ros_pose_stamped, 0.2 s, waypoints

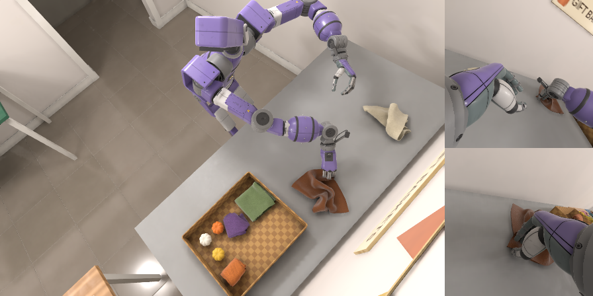R 710 -107 18, 13 -4 -99, 55 -83 11, 18, tips 15 31 125, 21 63 126, 4 65 125, -13 62 122. L 546 181 202, 9 -86 -51, -100 -10 0, 26, tips 15 -26 124, 21 -67 126, 4 -68 125, -13 -68 121. Base. Camera 790 -619 1311, -40 21 -89, 75 63 -19
right_pose: {position: {x: 0.7097, y: -0.1073, z: 0.0176}, orientation: {x: 0.954, y: 0.292, z: 0.057, w: 0.041}}
right_gripper: {position: 0.0182}
right_thumb: {thumb_x: 0.0151, thumb_y: 0.0308, thumb_z: 0.1246}
right_index: {index_x: 0.0208, index_y: 0.0629, index_z: 0.1257}
right_middle: {middle_x: 0.0040, middle_y: 0.0649, middle_z: 0.1251}
right_ring: {ring_x: -0.0128, ring_y: 0.0623, ring_z: 0.1218}
left_pose: {position: {x: 0.5465, y: 0.1812, z: 0.2022}, orientation: {x: 0.643, y: -0.583, z: 0.368, w: 0.332}}
left_gripper: {position: 0.0263}
left_thumb: {thumb_x: 0.0148, thumb_y: -0.0261, thumb_z: 0.1245}
left_index: {index_x: 0.0212, index_y: -0.0674, index_z: 0.1257}
left_middle: {middle_x: 0.0040, middle_y: -0.0675, middle_z: 0.1255}
left_ring: {ring_x: -0.0126, ring_y: -0.0680, ring_z: 0.1214}
base: {forward: 0.0000, left: 0.0000, turn_left: 0.000}

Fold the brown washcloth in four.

right_pose: {position: {x: 0.7099, y: -0.1088, z: 0.0144}, orientation: {x: 0.953, y: 0.293, z: 0.061, w: 0.054}}
right_gripper: {position: 0.0102}
right_thumb: {thumb_x: 0.0151, thumb_y: 0.0352, thumb_z: 0.1245}
right_index: {index_x: 0.0208, index_y: 0.0578, index_z: 0.1256}
right_middle: {middle_x: 0.0040, middle_y: 0.0604, middle_z: 0.1255}
right_ring: {ring_x: -0.0128, ring_y: 0.0582, ring_z: 0.1218}
left_pose: {position: {x: 0.5469, y: 0.1811, z: 0.2020}, orientation: {x: 0.643, y: -0.583, z: 0.368, w: 0.332}}
left_gripper: {position: 0.0262}
left_middle: {middle_x: 0.0040, middle_y: -0.0679, middle_z: 0.1255}
left_ring: {ring_x: -0.0126, ring_y: -0.0683, ring_z: 0.1214}
base: {forward: 0.0000, left: -0.0002, turn_left: 0.000}
